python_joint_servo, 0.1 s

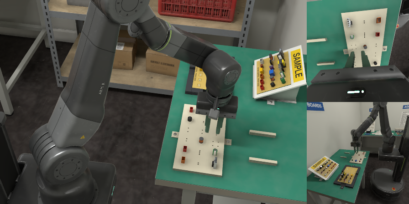R joints -39 32 96 0 52 131, 443 227 59, 0 0 -100, -100 4 0, 20. Torso joints 381. Base. Camera 374 -618 960, -9 72 -69, 99 14 1
arm.servo_j([-0.679, 0.559, 1.671, 0.004, 0.912, 2.283])
arm.gripper.move(0.020)
torso.move(0.381)
base.move(0.000, 0.000, 0.000)

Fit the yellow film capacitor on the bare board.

arm.servo_j([-0.572, 0.529, 1.722, -0.002, 0.893, 2.180])
